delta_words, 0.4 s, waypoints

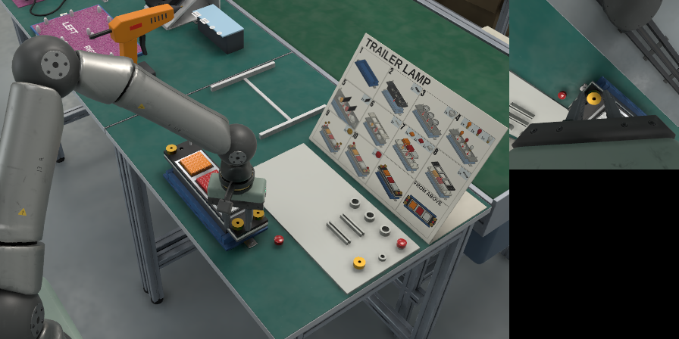R -27 1010 862, 0 100 1, -99 0 15, 33. Base. Camera 1089, 1 70 71, 100 -1 0

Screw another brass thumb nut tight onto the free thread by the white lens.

R down 1 ccw 23 B500500500
